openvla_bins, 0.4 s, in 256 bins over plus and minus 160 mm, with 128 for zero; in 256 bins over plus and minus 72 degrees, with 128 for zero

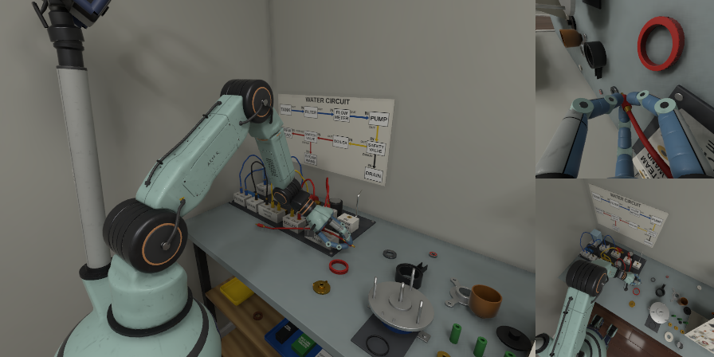R 253 201 893, 76 65 -11, -15 34 93, 7, tips 0 -11 146, 11 6 146, -10 6 146. Base. Camera 590, -5 -93 -38

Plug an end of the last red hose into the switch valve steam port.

122 93 115 174 137 120 20 128 128 128 128 128 128 128 128 128 128 128 128
